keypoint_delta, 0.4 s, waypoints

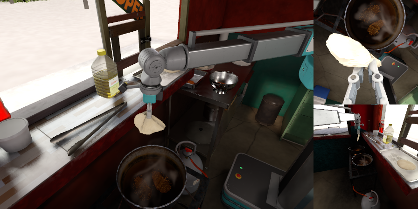R -27 390 498, -6 100 0, 3 1 100, 6. Camera 1628, 0 57 82, 100 0 0

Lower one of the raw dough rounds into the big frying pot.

R535501444504500494492500502
